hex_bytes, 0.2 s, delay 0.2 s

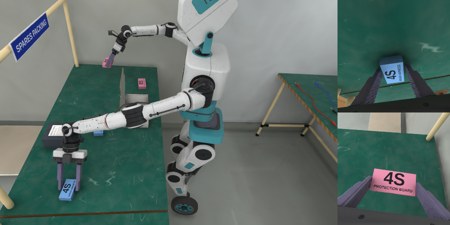R -349 756 1394, -50 87 2, 3 0 100, 109. L -353 906 508, 0 82 -57, 100 0 -1, 63. Base. Camera 927, 6 65 76, 100 -10 0

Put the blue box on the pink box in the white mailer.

80080080080080080029F8067FE8008008008008EE800800800
